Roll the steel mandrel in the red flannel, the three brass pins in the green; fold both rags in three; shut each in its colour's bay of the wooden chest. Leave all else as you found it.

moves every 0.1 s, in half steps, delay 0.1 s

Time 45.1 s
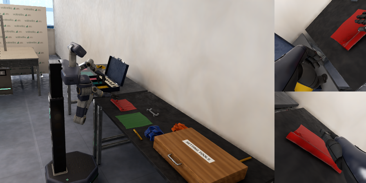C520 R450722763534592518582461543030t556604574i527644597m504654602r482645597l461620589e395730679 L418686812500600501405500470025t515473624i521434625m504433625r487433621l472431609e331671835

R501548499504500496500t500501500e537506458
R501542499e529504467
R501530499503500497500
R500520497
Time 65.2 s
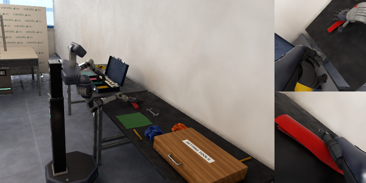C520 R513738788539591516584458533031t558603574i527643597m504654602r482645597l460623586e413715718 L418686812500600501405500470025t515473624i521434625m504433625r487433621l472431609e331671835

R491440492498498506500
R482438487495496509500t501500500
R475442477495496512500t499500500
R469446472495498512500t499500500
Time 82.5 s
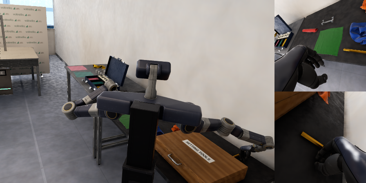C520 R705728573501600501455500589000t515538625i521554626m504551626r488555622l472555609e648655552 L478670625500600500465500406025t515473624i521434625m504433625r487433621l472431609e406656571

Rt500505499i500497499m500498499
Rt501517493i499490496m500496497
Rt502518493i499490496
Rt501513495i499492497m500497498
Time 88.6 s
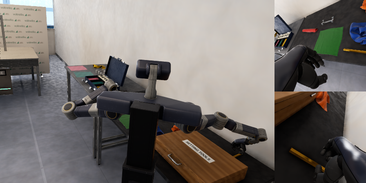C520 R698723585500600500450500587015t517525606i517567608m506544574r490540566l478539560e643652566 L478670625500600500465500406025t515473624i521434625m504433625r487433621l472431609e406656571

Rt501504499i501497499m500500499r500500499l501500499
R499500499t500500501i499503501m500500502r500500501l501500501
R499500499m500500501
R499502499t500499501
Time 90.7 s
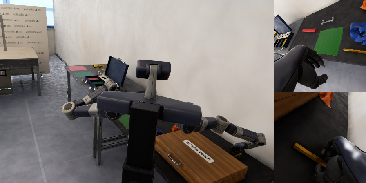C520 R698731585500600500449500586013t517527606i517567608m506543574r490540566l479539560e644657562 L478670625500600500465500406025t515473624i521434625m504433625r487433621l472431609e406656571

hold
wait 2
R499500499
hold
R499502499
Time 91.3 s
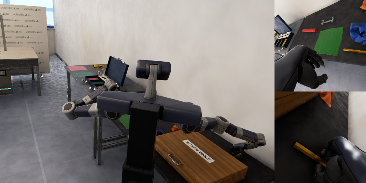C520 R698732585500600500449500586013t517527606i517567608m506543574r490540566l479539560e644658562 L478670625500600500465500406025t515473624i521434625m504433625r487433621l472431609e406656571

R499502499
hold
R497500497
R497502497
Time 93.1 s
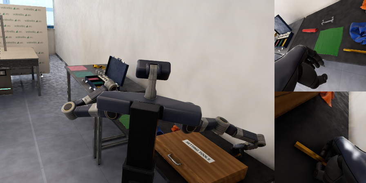C520 R698733585500600500449500586005t517532607i518560608m506543574r490540566l479539560e644658561 L478670625500600500465500406025t515473624i521434625m504433625r487433621l472431609e406656571

Rt500500499i500499499l500500499
Rt501503498i501497498m500500497r500500497l500500497
hold
Rt501504499i501496499m500500497r500500497
Rm500500497r500500497l501501498
R499500499i500496499m500500497l501501498
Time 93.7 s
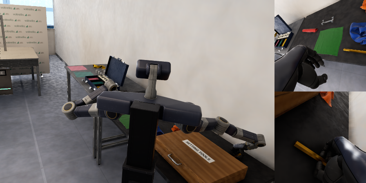C520 R698733585500600500449500586003t518533606i519559607m506543571r490540563l479539557e644658561 L478670625500600500465500406025t515473624i521434625m504433625r487433621l472431609e406656571

Rt500504499i500495499m500500497r500500497l501501498
Rt500504498m500500497r500500497l500500498
Rm500500497l500500498
Rm500500497r500501497l500500498
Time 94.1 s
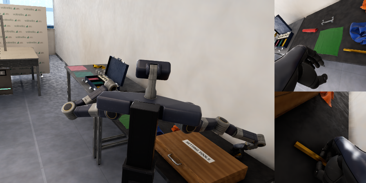C520 R698733585500600500449500586003t518533606i518558608m506543567r490540560l479540554e644658561 L478670625500600500465500406025t515473624i521434625m504433625r487433621l472431609e406656571

hold
Rm500501498r500501498l500501498
hold
R500500497
Rm500501499r500501499
hold
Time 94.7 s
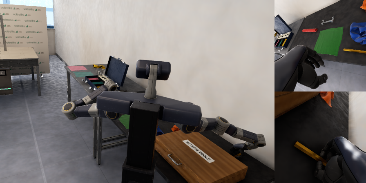C520 R698733585500600500449500586003t518534606i518559608m506545563r490542556l478541551e644658561 L478670625500600500465500406025t515473624i521434625m504433625r487433621l472431609e406656571

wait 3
R499494499
R499488499
R499486499
R499484499t500504499i501494497r499501500
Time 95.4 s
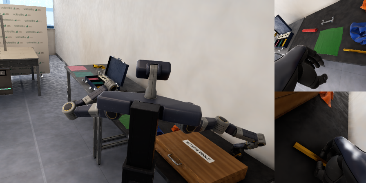C520 R698732585500600500449500586003t518534606i518558608m506545563r490542556l478541551e644657562 L478670625500600500465500406025t515473624i521434625m504433625r487433621l472431609e406656571

R499482499
R497482497
R499482499
R497482500
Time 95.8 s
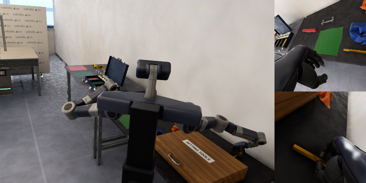C520 R698728585500600500449500586003t518533607i518557608m506545563r490543556l478541551e643656564 L478670625500600500465500406025t515473624i521434625m504433625r487433621l472431609e406656571

R497484500
R499484499
R498482496
R497484497
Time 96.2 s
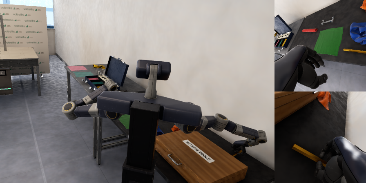C520 R698725584500600500449500586003t518533607i518557608m506545563r490543556l478541551e643654565 L478670625500600500465500406025t515473624i521434625m504433625r487433621l472431609e406656571

R497490500
hold
R499496499
hold
Rt500506497
R495496503t500507497i501494496
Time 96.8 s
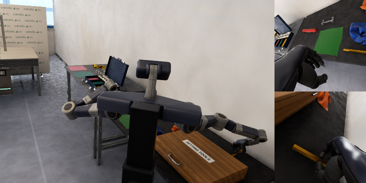C520 R698724585500600500449500586003t518533607i518557608m506545563r490543556l478541551e643654565 L478670625500600500465500406025t515473624i521434625m504433625r487433621l472431609e406656571

R488496511499502499500
R483496517499504499500t501508497i502492496
R480496522500504500500t501508496
R479494524
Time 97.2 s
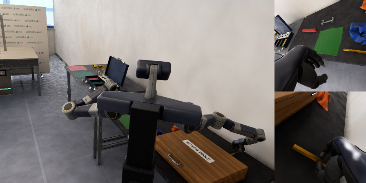C520 R696724588501600500451501587002t518534607i519557608m506545563r490543556l478541551e639653571 L478670625500600500465500406025t515473624i521434625m504433625r487433621l472431609e406656571

R477494523500504500500
R477496523500504500500
R479496524500504500500e483492525
R479496524500504500500e484490524
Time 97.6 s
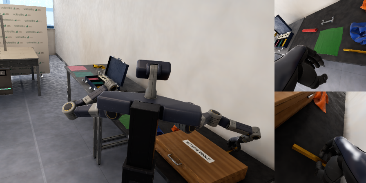C520 R691724593501600500453500588002t518534607i520557608m506545563r490543556l478541551e635652577 L478670625500600500465500406025t515473624i521434625m504433625r487433621l472431609e406656571

R479496524500504500500
R479494524500504500500
R479494524500504500500
R477496523
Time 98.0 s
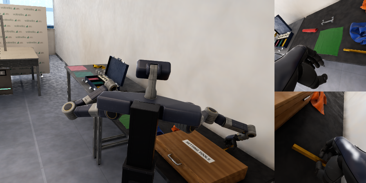C520 R687723599500600500456500590002t518534607i520557608m506545563r490543556l478541551e630651582 L478670625500600500465500406025t515473624i521434625m504433625r487433621l472431609e406656571

R477496523500504500500
R479494524
R479494524500504500500
R480496522500504500500
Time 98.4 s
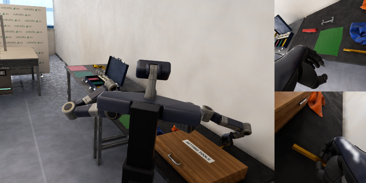C520 R682723605500600500458500591002t518534607i520557608m506545563r490543556l478541551e624650587 L478670625500600500465500406025t515473624i521434625m504433625r487433621l472431609e406656571

R480496522500504500500
R483496517
R487496512500502500500
hold
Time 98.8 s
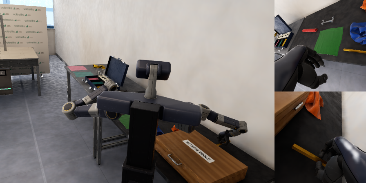C520 R679723609500600499461501592002t518534607i520557608m506545563r490543556l478541551e620650590 L478670625500600500465500406025t515473624i521434625m504433625r487433621l472431609e406656571

hold
R500498497
hold
R499496499
R494482500500502500500
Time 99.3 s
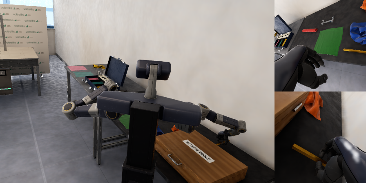C520 R678723610500600499461501592002t518534607i520557608m506545563r490543556l478541551e620650590 L478670625500600500465500406025t515473624i521434625m504433625r487433621l472431609e406656571

R489466503500504500500e487476512
R481450507500506500500e478464518
R475438507501508501500
R469438507501508501500
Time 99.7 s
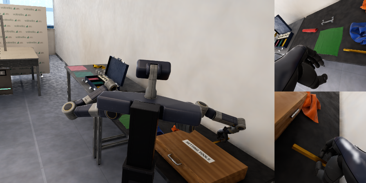C520 R675715611500600500465500594002t518534607i520557608m506545563r490543556l478541551e615643594 L478670625500600500465500406025t515473624i521434625m504433625r487433621l472431609e406656570

R467446510500508500500
R465456512500510500500
R464466511500512500500e454474518
R459472509500516500500e453474517
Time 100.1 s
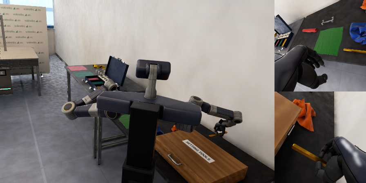C520 R668704614500600500472500596002t518534607i520557608m506545563r490543556l478541551e605637599 L478670625500600500465500406025t515473624i521434625m504433625r487433621l472431609e406655570

R455476511500518500500e442480518
R452478511499520501500e439480515
R451478513499520501500
R446482513500520500500
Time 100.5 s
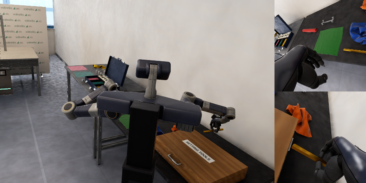C520 R658699617500600500486500599002t518534607i520557608m506545563r490543556l478541551e592633602 L478670625500600500465500406025t515473624i521434625m504433625r487433621l472431609e406656571

R444482515500518500500
R441484515500518500500e424484502
R440484513500520500500e418480496
R434486514500520500500e414486491
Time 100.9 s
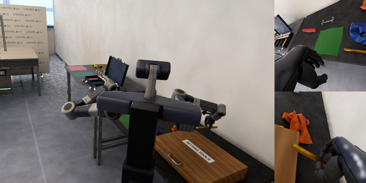C520 R646696620500600500501500600002t518534607i520557608m506545563r490543556l478541551e574629602 L478670625500600500465500406025t515473624i521434625m504433625r487433621l472431609e406656571

R431490514499518501500e411488485
R429492517500518500500e408486477
R430494515500520500500
R441494512500516500500
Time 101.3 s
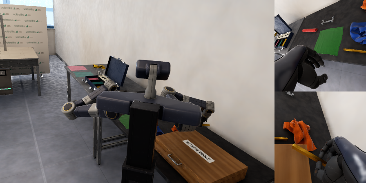C520 R630694624500600500515500599002t518534607i520557608m506545563r490543556l478541551e554627598 L478670625500600500465500406025t515473624i521434625m504433625r487433621l472431609e406656571

R458496508500510500500
R480498504
hold
hold
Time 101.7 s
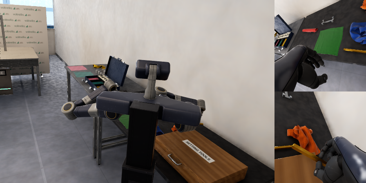C520 R622694626500600500522500598002t518534607i520557608m506545563r490543556l478541551e546627594 L478670625500600500465500406025t515473624i521434625m504433625r487433621l472431609e406656571

hold
R500498497
R501498496
hold
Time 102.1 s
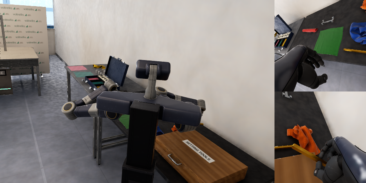C520 R622694626500600500522500598002t518534607i520557608m506545563r490543556l478541551e546627595 L478670625500600500465500406025t515473624i521434625m504433625r487433621l472431609e406656571

hold
hold
R503500497500502500500 B500502498
B501507491
B501515482
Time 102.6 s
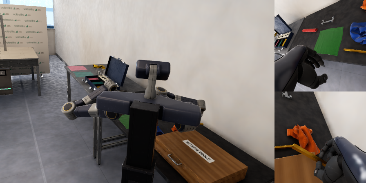C520 R623694625500600500523500597002t518534607i520557608m506545563r490543556l478541551e546627595 L478670625500600500464500407025t515473624i521434625m504433625r487433621l472431609e405656572

R497496500 B502523472
B503531463
B504538454
B504544447
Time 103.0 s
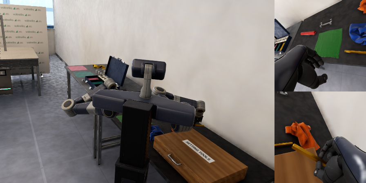C520 R622694619500600500532500595002t518534607i520557608m506545563r490543556l478541551e542627596 L478670633500600500456500410025t515473624i521434625m504433625r487433621l472431609e399656589

B505548440
B507553435
B508557430
B508560427
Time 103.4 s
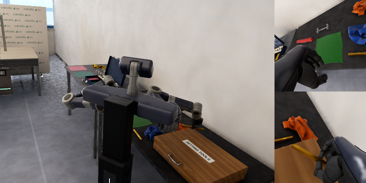C520 R618694607500600500550500587002t518534607i520557608m506545563r490543556l478541551e535627600 L479670648500600500439500420025t515473624i521434625m504433625r487433621l472431609e394656621

B508562424
B508563423
B508562424
B508561425
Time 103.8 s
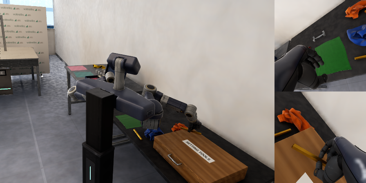C520 R610694594500600500569500573002t518534607i520557608m506545563r490543556l478541551e527627606 L484670666500600500423500437025t515473624i521434625m504433625r487433621l472431609e395656660

B508559428
B507555432
B507551437
B506546443
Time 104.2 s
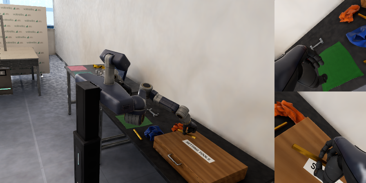C520 R600694584500600500583500556002t518534607i520557608m506545563r490543556l478541551e523627613 L493670681500600500411500455025t515473624i521434625m504433625r487433621l472431609e405655693

B504541450
B503534458
B503527467
B502520476
